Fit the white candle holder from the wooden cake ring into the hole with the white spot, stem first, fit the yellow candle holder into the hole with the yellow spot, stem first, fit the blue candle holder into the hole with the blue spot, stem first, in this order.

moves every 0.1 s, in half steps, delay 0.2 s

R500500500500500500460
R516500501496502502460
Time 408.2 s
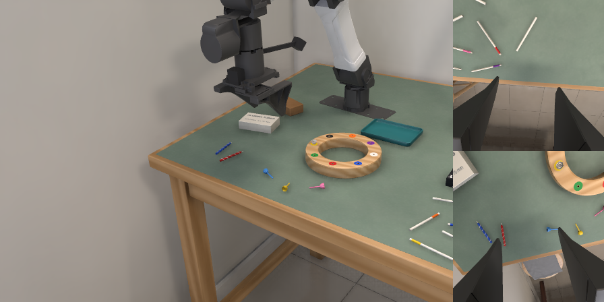C529 R514605483500600499568500427075 L616605375500600500569500427075

R540502498493508507465
R566508498487514513500
R590516494482520520500
R590534496480520524500
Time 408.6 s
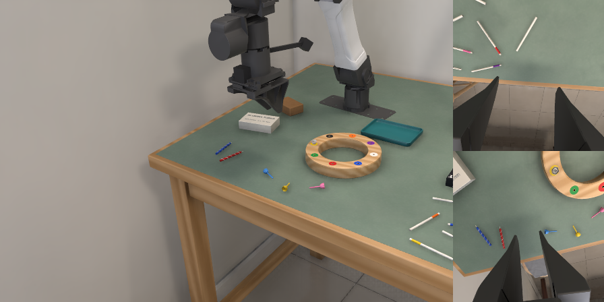C529 R519605483497600496566499425029 L616605375500600500569500427075

R574552499484518522500
R548554502487512515500
R524540502493508509500
R508522501
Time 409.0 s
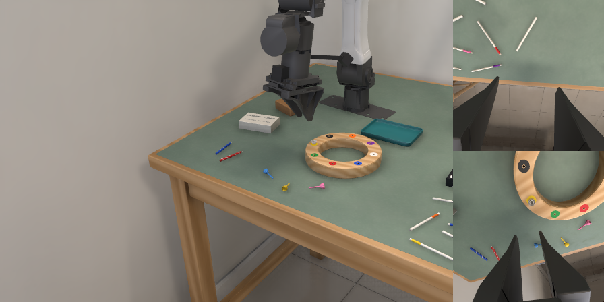C529 R534612482483598486557498418029 L616605375500600500569500427075

hold
hold
hold
R502512500498502502500
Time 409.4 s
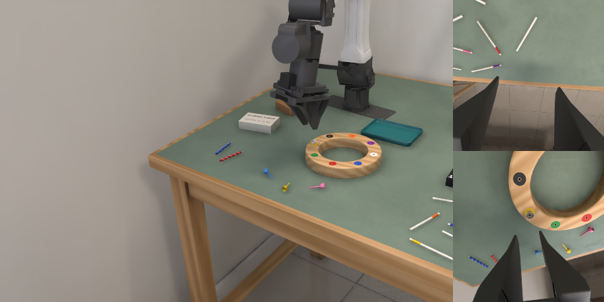C529 R536616483481597485555498417029 L616605375500600500569500427075

R504524500498502504500
R508536499497504506500
R508540497495504508500
R506536497
R502526498
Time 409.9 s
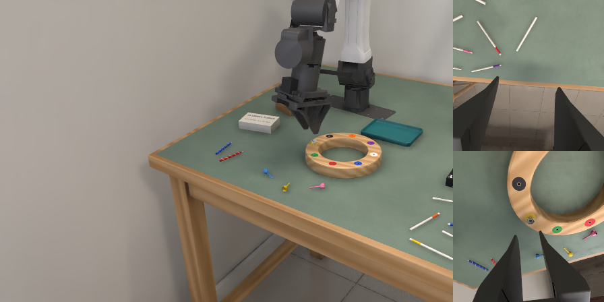C529 R537620483478596484554498416029 L616605375500600500569500427075

R500514498
R500510500
hold
hold
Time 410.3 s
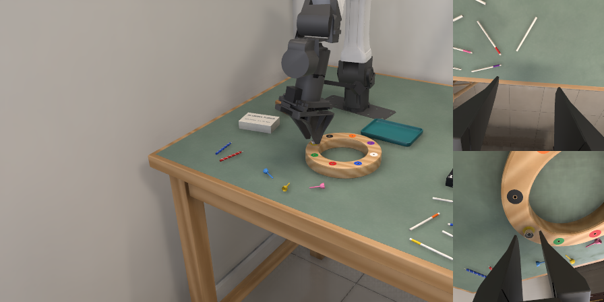C529 R538625482476595482553498415029 L616605375500600500569500427075

hold
R500502500500500500497
R500502500500500500496
hold
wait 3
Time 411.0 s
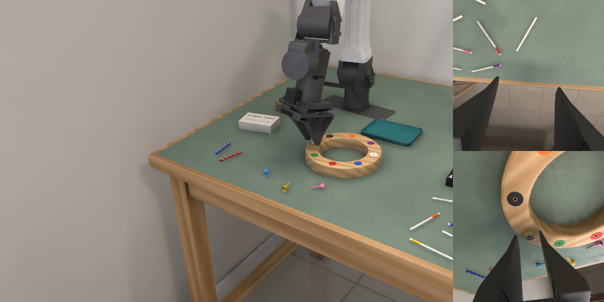C529 R538626482476595482553498416029 L616605375500600500569500427075

R500500500500500500497
hold
R500502500500500500497
hold
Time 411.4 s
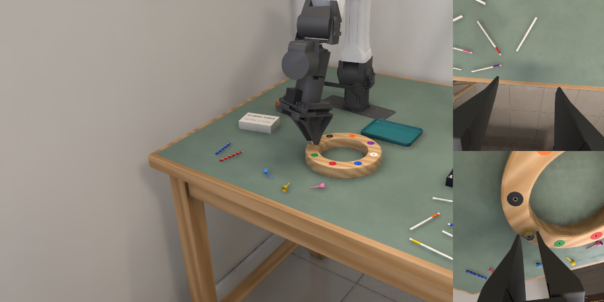C529 R538626482476595482553498415022 L616605375500600500569500427075

R500500498500500500497
hold
R500500500500500500497
hold
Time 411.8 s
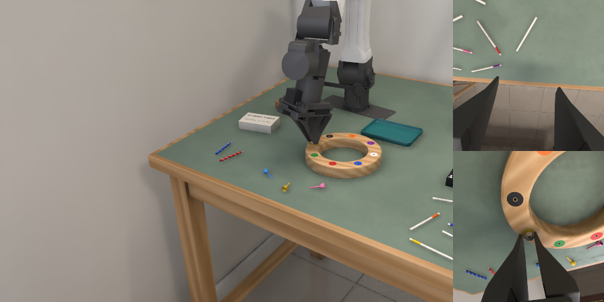C529 R538626482476595482553498415016 L616605375500600500569500427075

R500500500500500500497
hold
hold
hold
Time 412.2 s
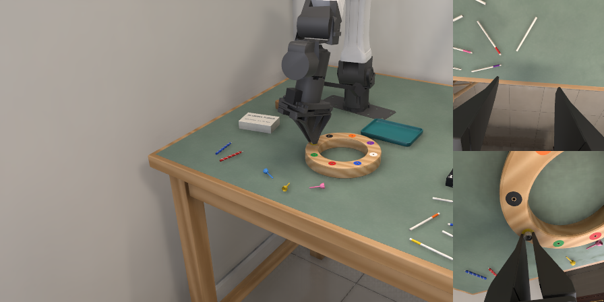C529 R538626482476595482553498415011 L616605375500600500569500427075

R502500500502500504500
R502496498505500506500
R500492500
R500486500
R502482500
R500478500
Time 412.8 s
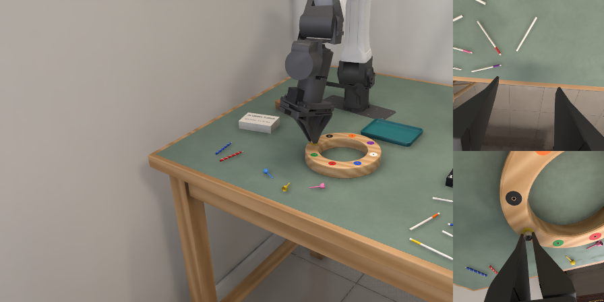C529 R538625482474595484553501415011 L616605375500600500569500427075

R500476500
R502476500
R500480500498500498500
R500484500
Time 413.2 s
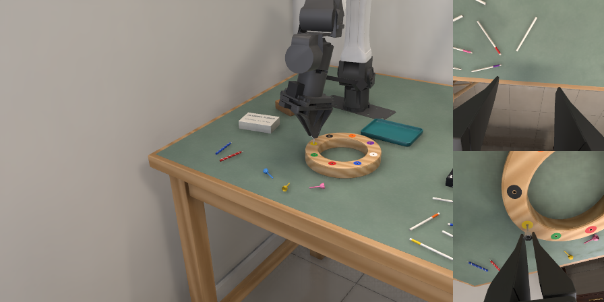C529 R538621482474595484554501416011 L616605375500600500569500427075

hold
R500494500
hold
hold
